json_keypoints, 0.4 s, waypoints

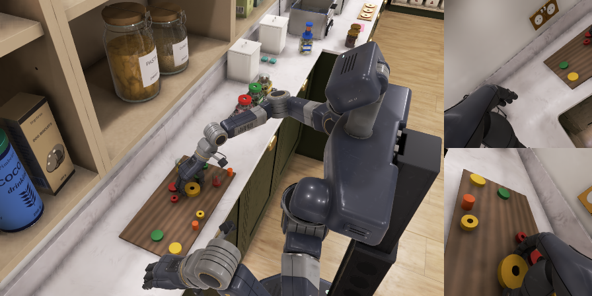R 525 24 27, 0 0 -100, 56 83 0, 55, tips 15 10 125, 24 80 125, 6 79 125, -10 40 65, -21 39 59. L 299 458 259, 0 0 -100, -100 0 0, 96, tips 15 12 123, 21 -106 124, 4 -106 125, -13 -107 122, -28 -104 102. Base. Camera 37 760 1047, 32 -66 -68, -90 -44 0
{"right": {"points": [524.7, 24.3, 146.6, 504.0, -7.1, 26.7, 545.9, 54.7, 26.5], "thumb": [15.0, 10.1, 124.6], "index": [23.6, 80.2, 125.4], "middle": [6.5, 79.3, 125.3], "ring": [-9.9, 40.1, 65.3], "little": [-21.2, 39.4, 58.8]}, "left": {"points": [299.3, 458.1, 378.8, 240.9, 458.0, 259.0, 356.9, 458.0, 258.6], "thumb": [15.1, 12.0, 123.1], "index": [21.1, -105.7, 124.2], "middle": [4.0, -106.2, 125.3], "ring": [-12.5, -106.9, 121.5], "little": [-28.1, -104.4, 102.2]}, "base": [0.0, 0.0, 0.000]}

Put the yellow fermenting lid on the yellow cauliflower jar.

{"right": {"points": [524.4, 23.7, 184.6, 508.2, -1.1, 64.7, 541.2, 47.6, 64.6], "thumb": [15.9, 21.8, 124.0], "index": [23.6, 75.1, 125.2], "middle": [6.5, 72.0, 123.9], "ring": [-9.6, 39.8, 60.0], "little": [-20.2, 39.4, 55.2]}, "left": {"points": [299.4, 458.2, 378.8, 241.0, 458.1, 259.0, 357.0, 458.1, 258.5]}, "base": [-0.1, -0.1, 0.000]}
